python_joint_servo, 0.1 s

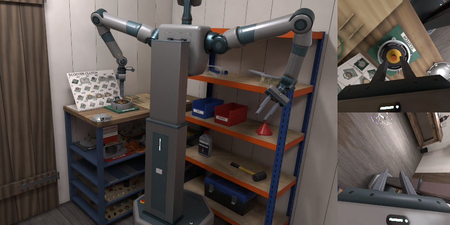R joints 11 112 -77 124 -72 62 -34, 16 -530 1044, -64 30 -71, -31 74 60, 42. L joints 45 120 -114 134 -131 31 -9, 75 563 973, 0 0 -100, -67 -74 0, 44. Torso joints 893. Base. Camera -1505 -943 1470, 80 54 -28, 57 -82 4
right.servo_j([0.190, 1.953, -1.343, 2.163, -1.248, 1.080, -0.596])
right.gripper.move(0.042)
left.servo_j([0.777, 2.086, -1.985, 2.340, -2.285, 0.546, -0.160])
left.gripper.move(0.044)
torso.move(0.893)
base.move(0.000, 0.000, 0.000)

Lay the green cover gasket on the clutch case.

right.servo_j([0.190, 1.952, -1.342, 2.163, -1.247, 1.081, -0.596])
right.gripper.move(0.043)
left.servo_j([0.738, 2.064, -1.890, 2.328, -2.194, 0.562, -0.194])
left.gripper.move(0.084)
